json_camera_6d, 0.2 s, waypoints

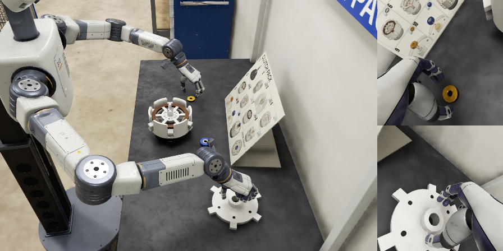R 161 237 1066, -1 74 67, 100 -1 3, 67, tips 15 6 125, 24 88 126, 6 88 125, -10 40 66, -21 39 59. L 11 -156 1501, -1 74 68, -88 -32 34, 53, tips 15 -13 124, 23 -81 125, 6 -81 125, -10 -40 66, -22 -39 60. Base. Camera 939, 1 -74 -67
{"right": {"position": [0.161, 0.237, 1.066], "rotation": [-0.030, -0.670, 0.741, 1.000, -0.015, 0.028], "gripper": 0.067, "thumb": [0.015, 0.006, 0.125], "index": [0.024, 0.088, 0.126], "middle": [0.006, 0.088, 0.125], "ring": [-0.010, 0.040, 0.066], "little": [-0.021, 0.039, 0.059]}, "left": {"position": [0.011, -0.156, 1.501], "rotation": [-0.471, 0.593, -0.653, -0.882, -0.325, 0.342], "gripper": 0.053, "thumb": [0.015, -0.013, 0.124], "index": [0.023, -0.081, 0.125], "middle": [0.006, -0.081, 0.125], "ring": [-0.010, -0.040, 0.066], "little": [-0.022, -0.039, 0.060]}, "base": [0.000, 0.000, 0.000]}

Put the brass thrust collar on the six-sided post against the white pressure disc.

{"right": {"position": [0.161, 0.247, 1.075], "rotation": [-0.031, -0.670, 0.741, 0.999, -0.016, 0.027], "gripper": 0.068, "thumb": [0.015, 0.005, 0.125], "index": [0.024, 0.088, 0.126], "middle": [0.006, 0.088, 0.125], "ring": [-0.010, 0.040, 0.067], "little": [-0.021, 0.039, 0.059]}, "left": {"position": [0.011, -0.156, 1.501], "rotation": [-0.471, 0.593, -0.653, -0.882, -0.325, 0.342], "gripper": 0.054, "thumb": [0.015, -0.012, 0.124], "index": [0.023, -0.081, 0.125], "middle": [0.006, -0.081, 0.125], "ring": [-0.010, -0.040, 0.066], "little": [-0.021, -0.039, 0.060]}, "base": [0.000, 0.000, 0.000]}
